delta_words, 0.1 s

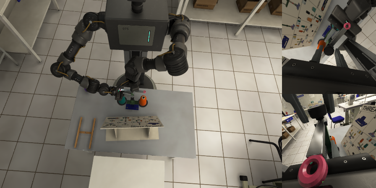R -8 1156 493, 96 28 -6, -7 0 -100, 15. L -7 1063 494, -1 100 0, -34 0 94, 40. Base. Camera 1388, 4 92 40, 100 -5 0

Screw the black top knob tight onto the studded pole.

R up 1 tipaway 0 close 15 L right 1 ccw 29 B500500500
